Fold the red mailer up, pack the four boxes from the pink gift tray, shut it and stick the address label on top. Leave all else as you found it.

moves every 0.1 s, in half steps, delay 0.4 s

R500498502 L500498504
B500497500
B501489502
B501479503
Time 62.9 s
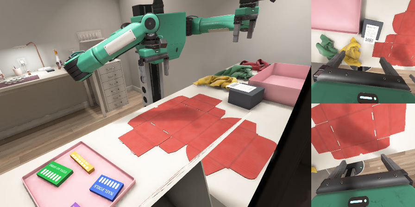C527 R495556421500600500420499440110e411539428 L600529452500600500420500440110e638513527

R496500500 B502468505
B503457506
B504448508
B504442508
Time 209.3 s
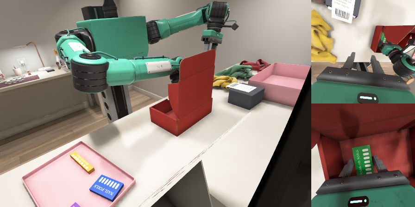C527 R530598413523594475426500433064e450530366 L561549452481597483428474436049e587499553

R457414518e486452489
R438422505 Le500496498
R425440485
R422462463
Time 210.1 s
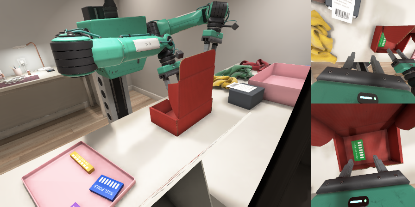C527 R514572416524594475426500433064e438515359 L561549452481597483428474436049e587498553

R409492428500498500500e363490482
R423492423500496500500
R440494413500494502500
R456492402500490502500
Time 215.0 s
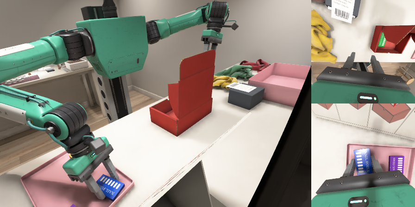C527 R461598322531594485458499409048e358524358 L561549452481597483428474436049e587498553

R473398523
R488406538500502500500
R513412561500506500500e496476500
R536422582500510500500e518472493
R548444594500512500500
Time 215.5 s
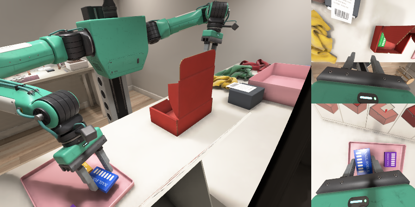C527 R457585324531594485458499409048e352520361 L561549452481597483428474436049e587498553

R548470598500514500500
R548488602500518500500
R545494604500520500500
R545496606502520500500
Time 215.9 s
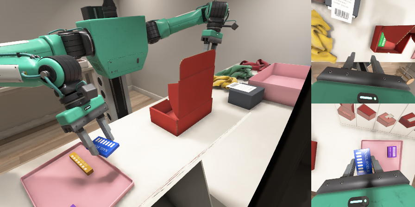C527 R462570339530594483452499412048e354516360 L561549452481597483428474436049e587498553

R547498608502520498500e583492474
R547498608500520498500e595492474
R545498608500520500500e607492477
R541502610500518500500e619498483
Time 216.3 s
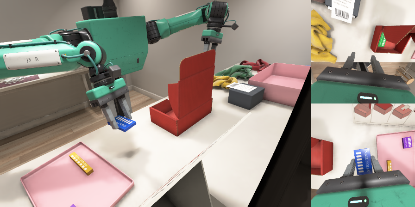C527 R472568361527594479440499420048e366515355 L561549452481597483428474436049e587498553

R543504610500516500500e627496490
R558506597
R577510579500504500500
R597512562
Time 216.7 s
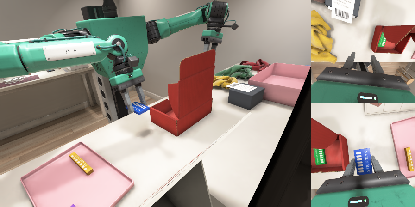C527 R481569383524594475429499429048e388513350 L561549452481597483428474436049e587498553

R606514549e627508526
R597524528e597512524
R580536510
R550562494
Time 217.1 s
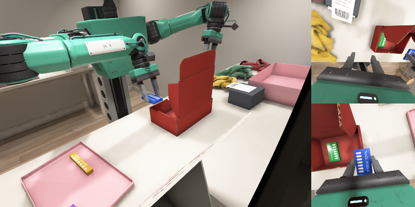C527 R497571400522594474426499433048e417514352 L561549452481597483428474436049e587498553

R529582489
R510590490e506548504
R502582496
R498560498
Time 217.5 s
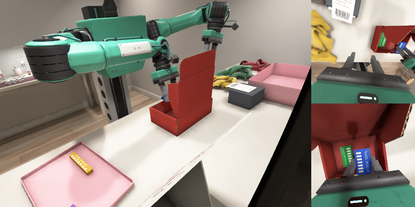C527 R514579404522594474426499433048e433519357 L561549452481597483428474436049e587498553

R496538500
R496516500
R496504498
hold
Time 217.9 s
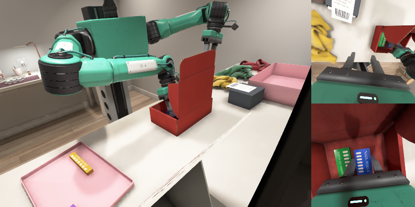C527 R516596403522594474426499432048e435528358 L561549452481597483428474436049e587498553

hold
hold
hold
R496498500
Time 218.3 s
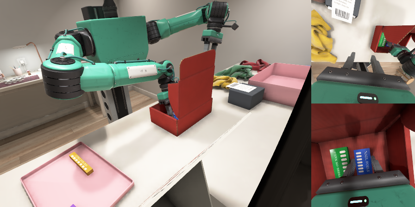C527 R516598403522594474426499432048e434529358 L561549452481597483428474436049e587498553

hold
R496498500
hold
hold
R498498500500500500514
R498498500500500500511
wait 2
R496492502
R490466508
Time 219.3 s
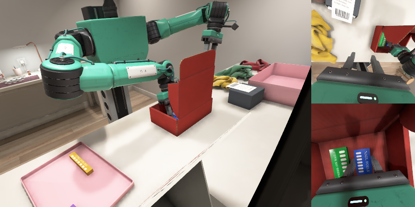C527 R516598403522594474426499432061e434529358 L561549452481597483428474436049e587498553

R483434515
R475414519e496454496
R467410519e484448489
R450416508e467450485
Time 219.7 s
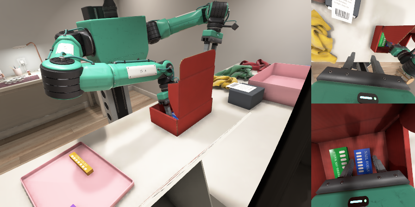C527 R515597403522594474426499432059e434528358 L561549452481597483428474436049e587498553

R432426491
R417448470
R408468454
R402482442
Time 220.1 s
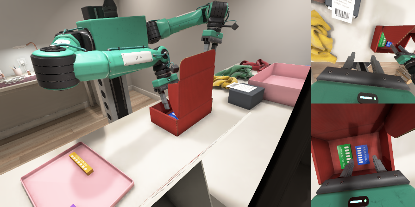C527 R510580406523594474426499432059e430518356 L561549452481597483428474436049e587498553

R403486436e360492486
R407490434500498500500e360494498
R411492434500496500500e358500508
R411494432500494502500e355500518
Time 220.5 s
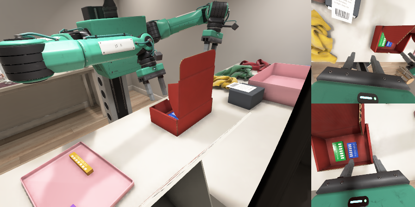C527 R493570399523594474426499432059e408514351 L561549452481597483428474436049e587498553

R409498432500492502500
R407498430500492500500
R405500432500492500500
R405500432500492502500
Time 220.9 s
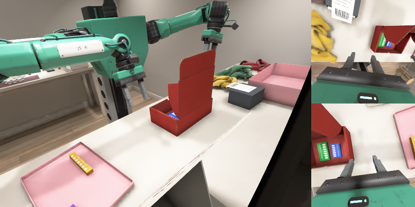C527 R474568386524594475428500431059e378513352 L561549452481597483428474436049e587498553

R411498434500492502500
R421498440500492500500
R428504447500494500500
R434522453500496502500
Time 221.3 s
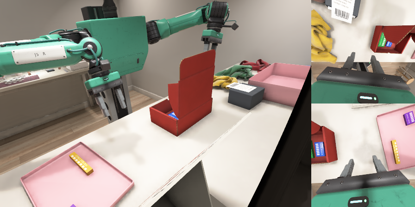C527 R454568371525594477432500426059e348516363 L561549452481597483428474436049e587498553

R440544457500496502500
R448566462
R455574468498498500500
R473550483
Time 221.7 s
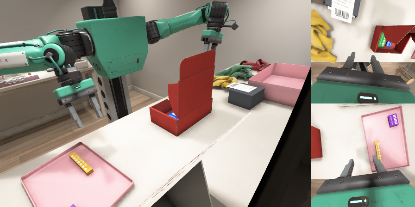C527 R438569358526594478436500423059e330517376 L561549452481597483428474436049e587498553

hold
R500498502500500500500
hold
R500498502
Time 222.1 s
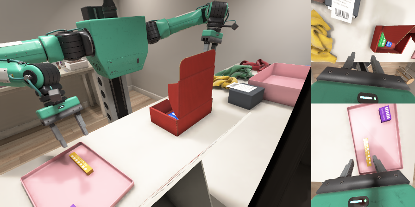C527 R428583350526594479438499422059e324518382 L561549452481597483428474436049e587498553

hold
hold
R502498504
R502498506
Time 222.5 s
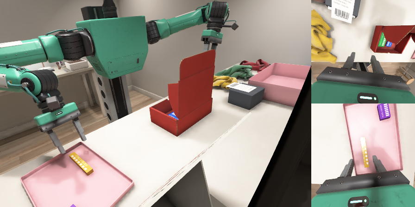C527 R428583350526594478438499421059e324518382 L561549452481597483428474436049e587498553

hold
hold
hold
R502514492500502500479
R505530482
